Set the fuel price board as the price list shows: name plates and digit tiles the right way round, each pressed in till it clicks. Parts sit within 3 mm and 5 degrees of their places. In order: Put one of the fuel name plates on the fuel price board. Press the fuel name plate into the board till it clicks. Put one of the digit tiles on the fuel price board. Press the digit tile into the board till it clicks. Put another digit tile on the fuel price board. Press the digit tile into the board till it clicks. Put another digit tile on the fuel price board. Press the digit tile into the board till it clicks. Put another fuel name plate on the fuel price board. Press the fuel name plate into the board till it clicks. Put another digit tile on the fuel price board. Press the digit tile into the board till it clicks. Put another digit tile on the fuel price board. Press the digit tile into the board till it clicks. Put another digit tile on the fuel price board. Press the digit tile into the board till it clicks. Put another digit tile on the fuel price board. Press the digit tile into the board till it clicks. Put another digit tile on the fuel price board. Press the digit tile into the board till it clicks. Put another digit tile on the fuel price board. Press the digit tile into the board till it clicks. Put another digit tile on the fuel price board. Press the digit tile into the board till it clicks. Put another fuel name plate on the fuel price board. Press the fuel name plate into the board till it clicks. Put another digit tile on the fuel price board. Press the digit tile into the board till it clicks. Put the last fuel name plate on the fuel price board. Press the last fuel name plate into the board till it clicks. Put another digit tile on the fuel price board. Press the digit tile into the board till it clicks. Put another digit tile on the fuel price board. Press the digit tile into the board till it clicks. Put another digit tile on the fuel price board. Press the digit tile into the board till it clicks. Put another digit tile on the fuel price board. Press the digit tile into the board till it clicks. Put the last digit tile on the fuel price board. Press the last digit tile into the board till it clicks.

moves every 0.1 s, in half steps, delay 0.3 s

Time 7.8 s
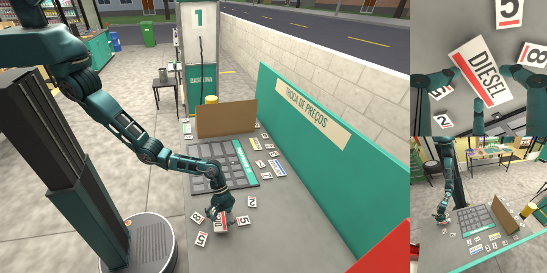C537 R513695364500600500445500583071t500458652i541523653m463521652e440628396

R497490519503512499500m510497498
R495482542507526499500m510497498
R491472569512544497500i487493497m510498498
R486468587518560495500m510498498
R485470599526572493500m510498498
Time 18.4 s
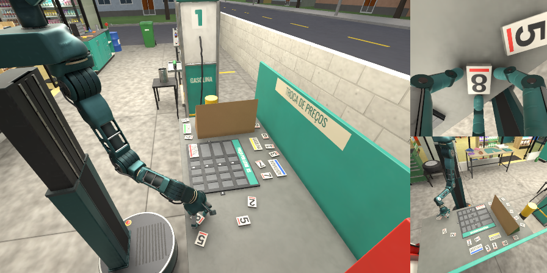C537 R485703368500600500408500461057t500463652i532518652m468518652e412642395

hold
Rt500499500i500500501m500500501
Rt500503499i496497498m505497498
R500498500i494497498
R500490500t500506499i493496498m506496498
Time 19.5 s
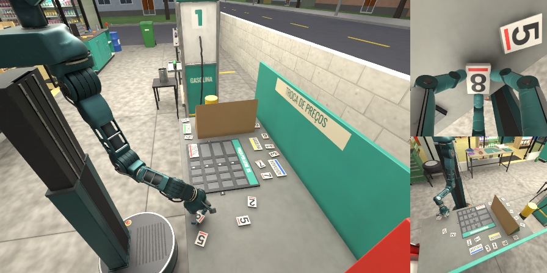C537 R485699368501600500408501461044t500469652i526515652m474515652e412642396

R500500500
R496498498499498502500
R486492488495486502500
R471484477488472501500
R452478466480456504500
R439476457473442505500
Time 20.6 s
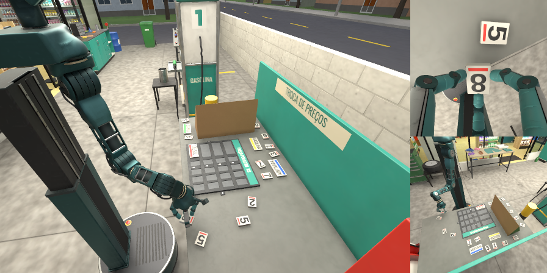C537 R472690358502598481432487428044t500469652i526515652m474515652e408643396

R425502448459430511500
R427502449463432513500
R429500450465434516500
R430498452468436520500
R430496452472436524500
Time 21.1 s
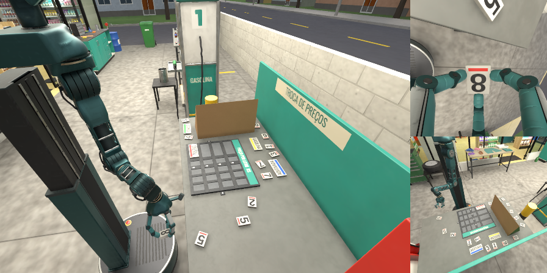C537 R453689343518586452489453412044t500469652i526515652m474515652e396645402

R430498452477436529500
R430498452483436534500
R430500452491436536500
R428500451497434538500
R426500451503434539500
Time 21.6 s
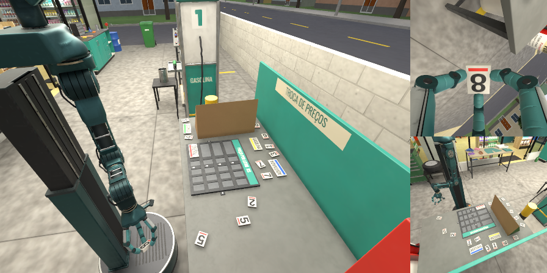C537 R435688331534578447544437436044t500469652i526515652m474515652e391646406

R423502449507432541500
R419504447510430543500
R416506448512428544500
R416506448514426545500
R418508449512426544500
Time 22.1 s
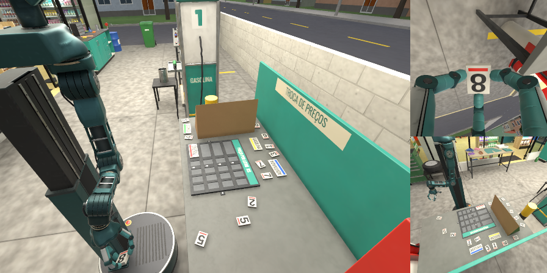C537 R417689320534588468588458478044t500469652i526515652m474515652e393645396

R425506452510432538500
R435504459509442531500
R452504470506458523500
R468502480503472517500
R485500490500486509500
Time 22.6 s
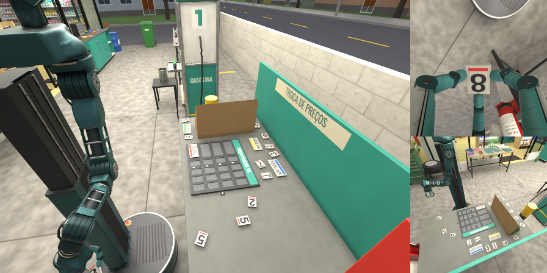C537 R396691308512599495593490535044t500469652i526515652m474515652e394641382

R495500496
hold
hold
hold
B500500506
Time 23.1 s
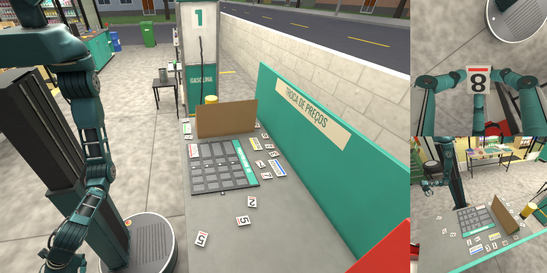C537 R388692304500600500584500555044t500469652i526515652m474515652e393640379

B500500517
B500500532
R502498501500498500500 B500500544
B499500555
B499500564
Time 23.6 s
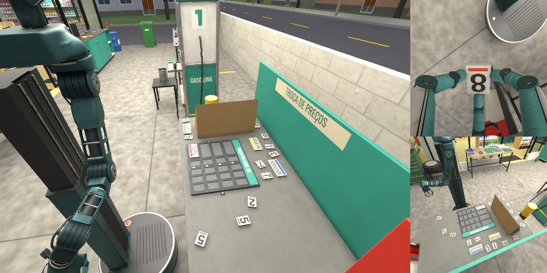C537 R391692305500600500582500557044t500469652i526515652m474515652e394640379

R502500501 B499500572
B500500578
B500500581
B500500583
B499500581
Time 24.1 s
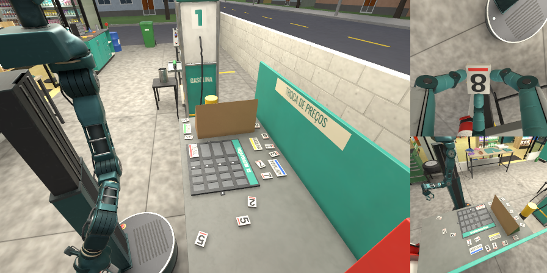C537 R412692311500600500567500574044t500469652i526515652m474515652e398640385

B499500579
B499500573
B500500566
B500500557
R500500500 B500500546
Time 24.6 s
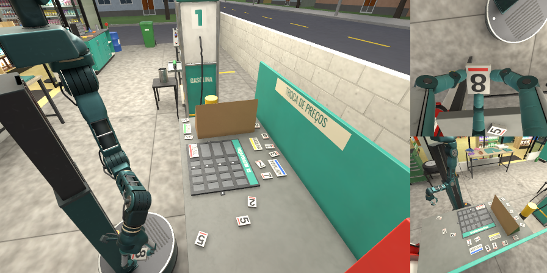C537 R436692327500600500544500590044t500469652i526515652m474515652e403640394

B499500534
B499500521
R498500496 B501500509
B506500501
B514500497
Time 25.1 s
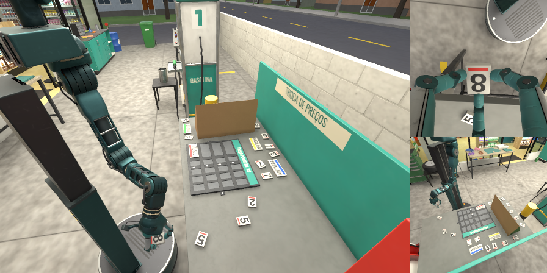C537 R449692340500600500528500596044t500469652i526515652m474515652e404640400

R502500504 B525500495
Ri495496498 B535500494
Ri495496498 B544500493
Ri495496498 B552500492
Ri495496498 B559500491
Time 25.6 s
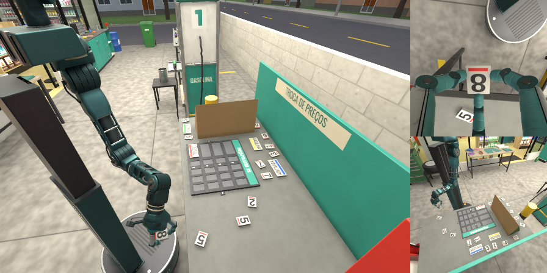C537 R452692345501600501527499596044t500469652i526515652m474515652e407640404

Ri495495498 B564499491
Ri495495498 B569499490
Ri495495498 B572499490
Ri495495498 B574499491
Ri495495498 B574499490
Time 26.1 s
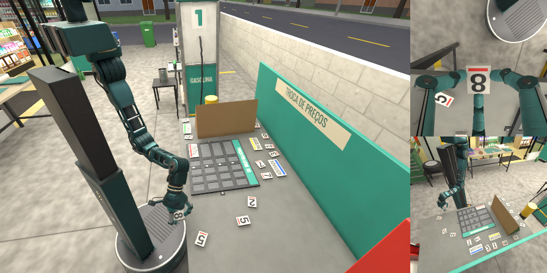C537 R467692366500600500530500595044t500469652i526515652m474515652e423640425

Ri495495498 B572499491
Ri495495498 B569499491
Ri495495498 B564500492
Ri495495498m505497499 B558500493
Ri495495498 B551500493
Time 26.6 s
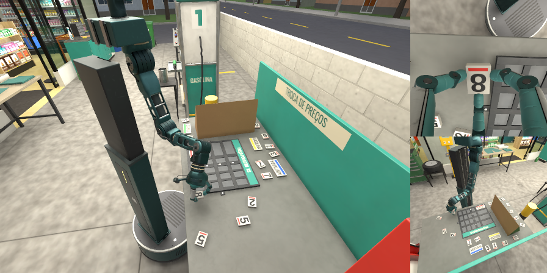C537 R488692393500600500534500594044t500469652i526515652m474515652e446640453

Ri495495498 B544500492
Ri495495498 B535500495
Ri495495498 B525500496
Ri495495498 B514500498
Ri495495498
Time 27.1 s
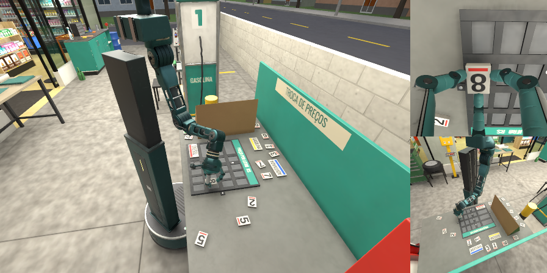C537 R504692412500600500536500593044t500469652i526515652m474515652e464640474

Ri495495498
Ri495495498
Ri495495498
Ri495495498
Ri495495498
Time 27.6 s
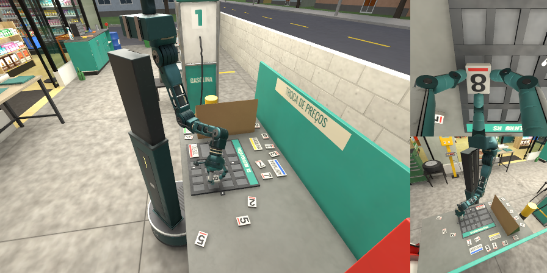C537 R507692414500600500537500593044t500469652i526515652m474515652e468640479

Ri495495498
Ri495495498
Ri495495498
Ri495495498
Ri495495498
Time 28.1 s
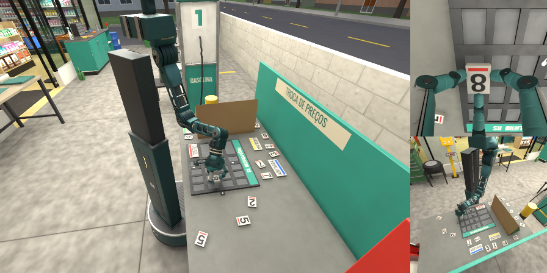C537 R507692415500600500536500593044t500469652i526515652m474515652e468640479

R500508496i495495498
R497518490498502501500i495495498
R497522490i495495498
R499520494500500500500i495495498
R498514497i495495498
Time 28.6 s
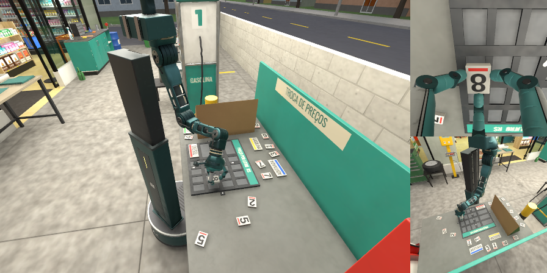C537 R507693414500600500536500593044t500469652i526515652m474515652e468640479

Ri495495498
Ri495495498
Ri495495498
Ri495495498
R500508500500502500500i495495498
R501516502i495495498
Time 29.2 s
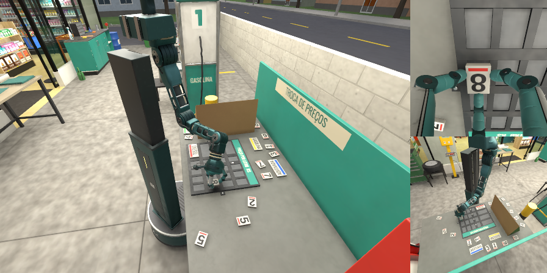C537 R506696413500600500537500593044t500469652i526515652m474515652e468640478

R501518502i495495498
R500512500i496496498m504497498
R500508500t500502499i498498499m502499499
Rt500499500i501500500m499500500
hold
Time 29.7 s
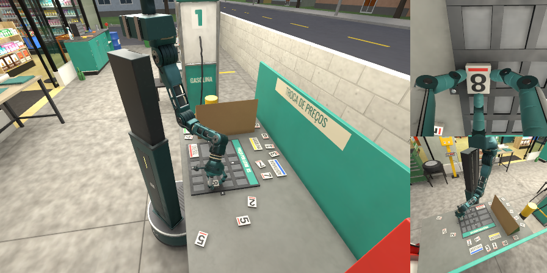C537 R506699413500600500538500593044t500469652i526515652m474515652e469640478

Rt500498500i502501500m498501500
Rt500498500i502501500m498501500
Rt500498500m498501500
Rt500499500m498501500
R500498500i501501500m498501500
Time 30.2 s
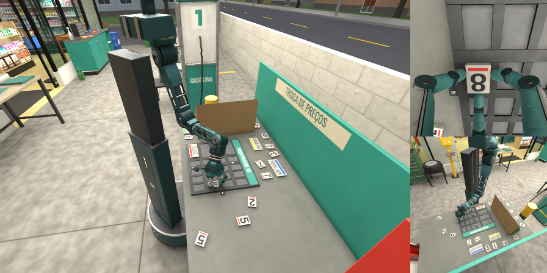C537 R506700413500600500538500593048t500467652i528516652m473516652e469640478

R500488500
R500476500t500501500i499500500m501499500
R499478498t500507500i494497500m507496500
Rt500512500i490494500m510494500
R497500499t500512500i490494500m510494500
R497502499t500502499i498499499m503498499
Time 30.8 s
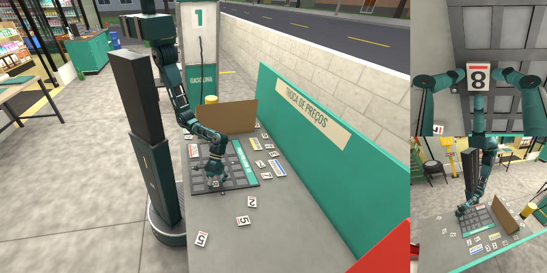C537 R506698413500600500538500593052t500465652i529517652m470517652e469640478

Rt500505498i494496497m507496497
Rt500503500i498499500m502499500
R500502500t500502500i498499500m502499500
R500504500t500503499i496498499m504498499
R500506500t500500501i500500501m500500501
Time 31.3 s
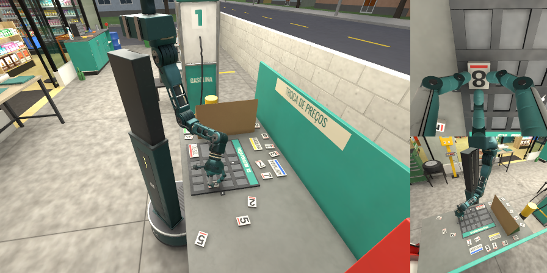C537 R506697412500600500538500593028t500477651i520511651m481511651e468640478

R500512500t500501500i499500500m501499500
R500522500t500498501i502501501m498501501
R500530500t500499501i501500501
R499532503t500500501m501500500
Rt500503499i496497499m505497498
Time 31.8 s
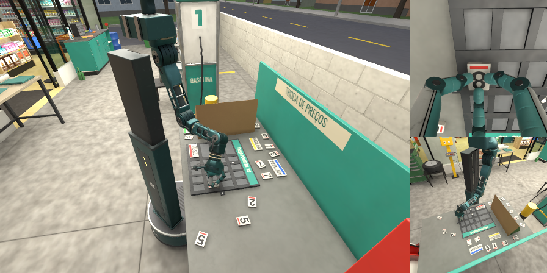C537 R506698412500600500538500593022t500480652i517510651m484509652e468640478

Ri495497499
hold
R500526504504500500500
R501506506t500497501i502501501m497502501
R500484509t500488503i511506503m488507503
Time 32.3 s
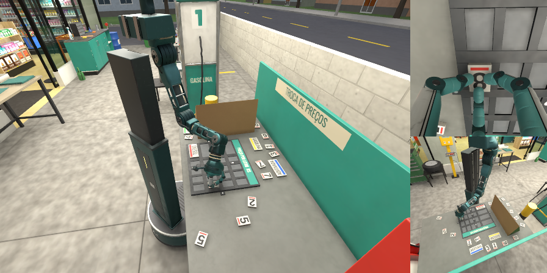C537 R506699412500600498538502593016t500483650i515509650m487507650e469640478

R507466526501494502500t500481503i518511503m481511503
R515454547497486502500t500483502i517510502m482510502
R519448579493478504500
R519440599490472503500
R520436610489466504500
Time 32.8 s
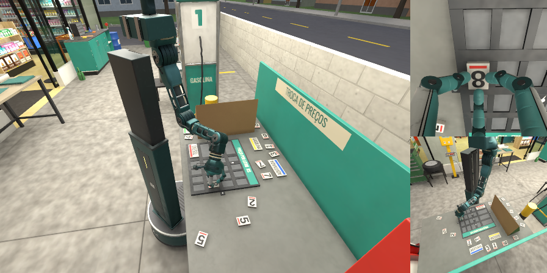C537 R506696414500600499537501593035t500472652i522513652m479512652e468640479

R521436612488464502500
R523434611488462500500
R520434610487460498500
R517432609486460499500
R516432612486460499500
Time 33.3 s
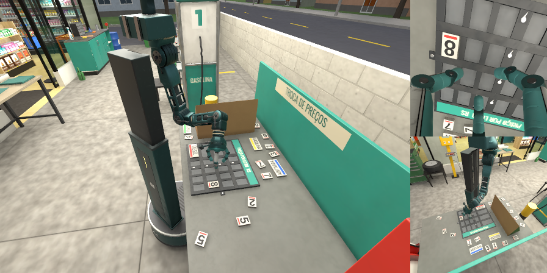C537 R511681438498599489512511599059t500463653i533519652m467519652e461645494

R516432612486458499500
R515434610486458499500
R513434610487460501500
R511434611487460501500
R509434612487460501500
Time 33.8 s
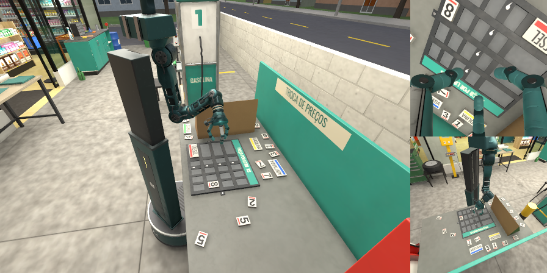C537 R516663465506597476478524594059t500463653i533519652m467519652e453646501

R506434611488460500500
R504440603488464500500
R502450590491466500500
R500458578491470500500
R498464570494472501500
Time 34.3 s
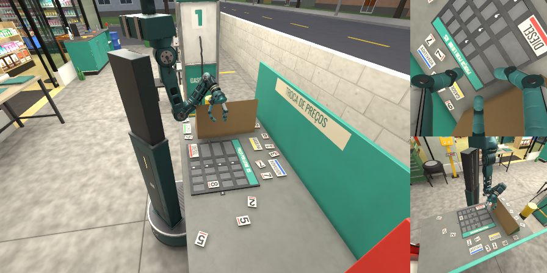C537 R519646493516593467447536577059t500463653i533519652m467519652e457645506

R496470564494474501500
R496476559495474503500
R494480558495474503500
R491484558496472505500
R487492567495466507500
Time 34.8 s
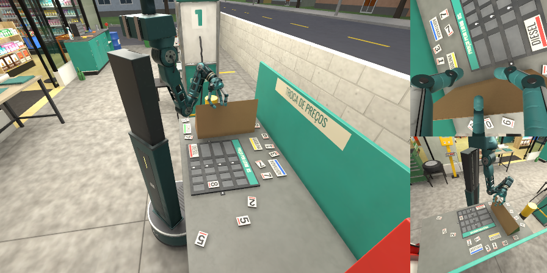C537 R519636513525590465429542557059t500463653i533519652m467519652e463644516

R482500574495460512500
R475512578496456514500
R472524577499454514500
R466544578501452518500
R460562580501448522500
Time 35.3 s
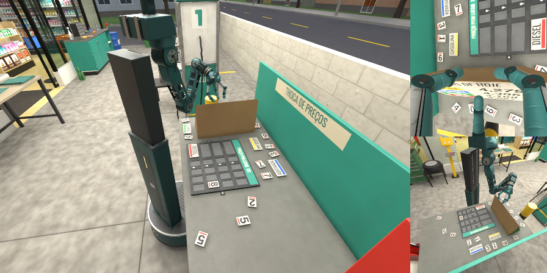C537 R516633529530590468414540533059t500463653i533519652m467519652e462642523

R454578578502446524500
R452588575502446524500
R450594571504448523500
R451598568504450523500
R451600568505452522500
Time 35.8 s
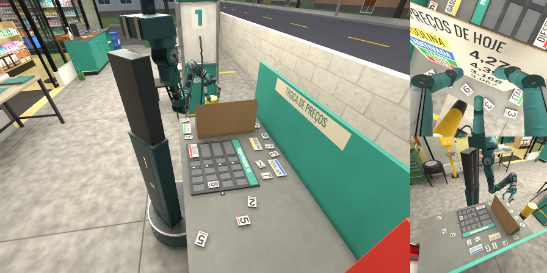C537 R507645550526594479403525492059t500463653i533519652m467519652e456644520

R453600567507454521500
R454602566507454521500
R455602564509456520500
R458594556510460517500
R462580546510466515500
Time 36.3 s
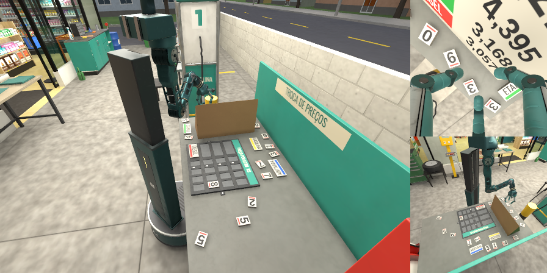C537 R494669568514598490413507451059t500463653i533519652m467519652e450646511

R471560534509476511500
R480540525507486508500
R489522513505492504500
hold
R502502499503500501500
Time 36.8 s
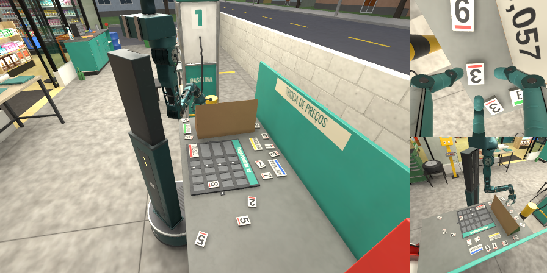C537 R484691581502600498433499426059t500463653i533519652m467519652e449646509

hold
hold
R495506498
R490514499
R492528498
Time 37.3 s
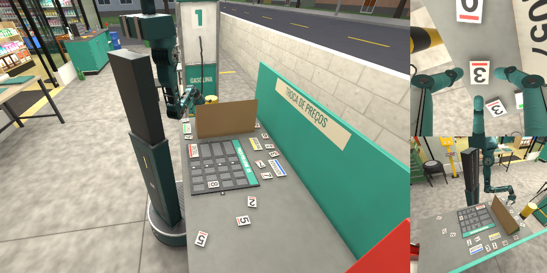C537 R483694583500600500435500424059t500463653i533519652m467519652e449646508

R497536499
R500536500
R500528500
R502516499
hold
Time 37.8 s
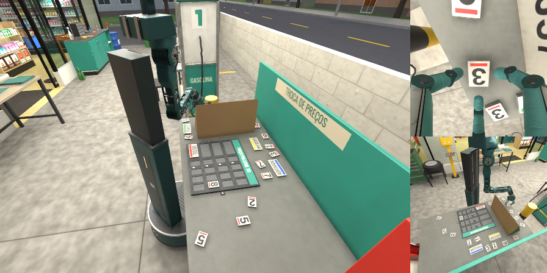C537 R481699583500600500435500424059t500463653i533519652m467519652e449646507

R500500500
Rt500503500i498499500m502499500
Rt500506500i493496500m507496500
Ri491495500m509495500
Rt500506500i496498500m504498500
